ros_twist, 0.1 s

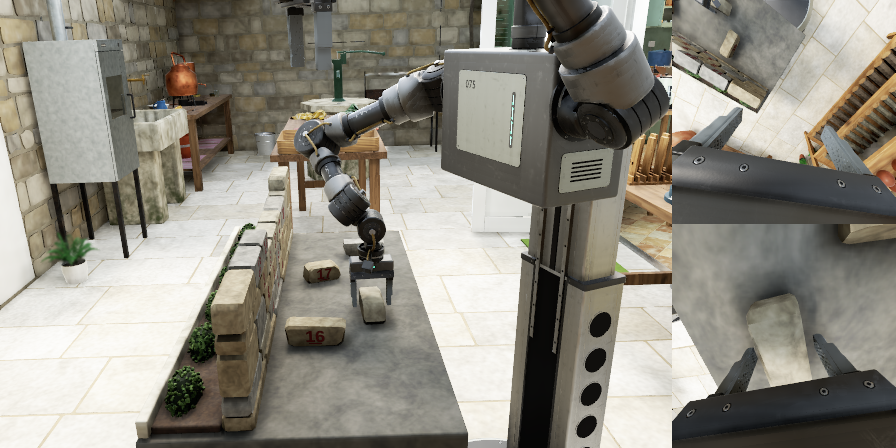R 265 -282 39, 0 0 -100, 96 -29 0, 79. L 544 141 671, 0 0 -100, 0 100 0, 110. Base. Camera 802 936 702, -32 -89 -32, -94 35 -3

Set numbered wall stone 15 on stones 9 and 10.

right_twist: {linear: {x: 0.001, y: -0.004, z: -0.029}, angular: {x: 0.00, y: 0.00, z: 0.00}}
right_gripper: {position: 0.044}
left_twist: {linear: {x: 0.000, y: 0.000, z: 0.000}, angular: {x: 0.00, y: 0.00, z: 0.00}}
left_gripper: {position: 0.110}
cmd_vel: {linear: {x: 0.000, y: 0.000}, angular: {z: 0.00}}
